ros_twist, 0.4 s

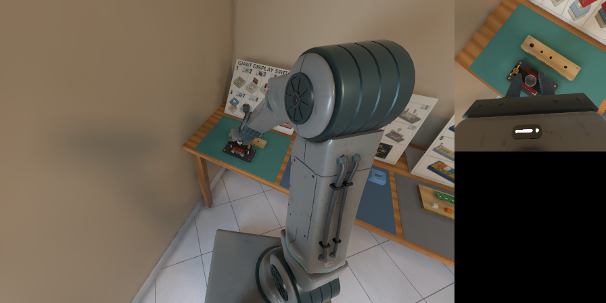R 546 170 96, 54 19 -82, 33 -95 0, 35. Base. Camera 1 160 636, 64 8 -76, 13 -99 0

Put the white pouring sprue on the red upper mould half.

twist: {linear: {x: -0.094, y: -0.031, z: 0.133}, angular: {x: -0.02, y: 0.00, z: 0.00}}
gripper: {position: 0.032}
cmd_vel: {linear: {x: 0.000, y: 0.000}, angular: {z: 0.000}}
